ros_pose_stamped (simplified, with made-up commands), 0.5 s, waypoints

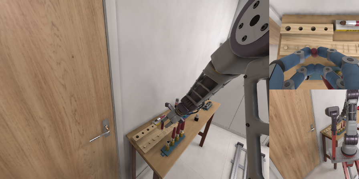R 788 -14 180, 38 32 -87, 66 -76 0, 9, tips 19 -12 146, 18 13 146, -18 7 146, -18 -4 146. Base. Camera 279 191 617, 94 1 -34, 1 -100 0
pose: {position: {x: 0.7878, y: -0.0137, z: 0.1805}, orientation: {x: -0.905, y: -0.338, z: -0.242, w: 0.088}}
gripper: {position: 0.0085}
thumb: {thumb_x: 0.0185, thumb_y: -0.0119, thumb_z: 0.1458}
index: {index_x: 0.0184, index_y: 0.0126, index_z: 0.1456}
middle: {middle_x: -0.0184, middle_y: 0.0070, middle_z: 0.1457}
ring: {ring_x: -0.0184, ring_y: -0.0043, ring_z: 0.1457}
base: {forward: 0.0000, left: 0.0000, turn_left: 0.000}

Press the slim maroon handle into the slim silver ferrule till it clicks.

pose: {position: {x: 0.7261, y: -0.0329, z: 0.1642}, orientation: {x: -0.884, y: -0.389, z: -0.236, w: 0.102}}
gripper: {position: 0.0000}
thumb: {thumb_x: 0.0185, thumb_y: -0.0048, thumb_z: 0.1427}
index: {index_x: 0.0184, index_y: 0.0016, index_z: 0.1412}
middle: {middle_x: -0.0184, middle_y: -0.0040, middle_z: 0.1407}
ring: {ring_x: -0.0184, ring_y: 0.0067, ring_z: 0.1400}
base: {forward: 0.0001, left: -0.0002, turn_left: 0.000}
